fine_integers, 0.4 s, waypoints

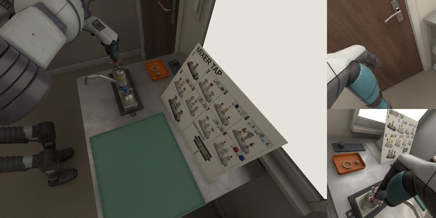R 729 -10 147, 2 1 -100, 56 -83 0, 0, tips 20 51 153, 26 63 155, 9 55 79. L 704 475 205, 0 0 -100, -100 0 0, 119, tips 22 14 152, 30 -130 154, 6 -130 154. Base. Camera 691 -611 618, 23 47 -85, 91 -41 2
72855,-995,14741,-30005,-9110,-289,0,2049,5051,15256,2570,6261,15459,885,5537,7925,70375,47515,20453,-22220,22208,-12,11900,2154,1370,15189,2991,-12971,15356,581,-13022,15446,0,0,0

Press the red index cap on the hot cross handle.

72817,-985,15412,-29742,-10072,-91,0,2132,3656,15266,2355,7637,15449,885,5384,8852,70548,47490,20295,-22231,22216,8,11900,2154,1370,15189,2991,-12971,15356,581,-13022,15446,1,16,-3
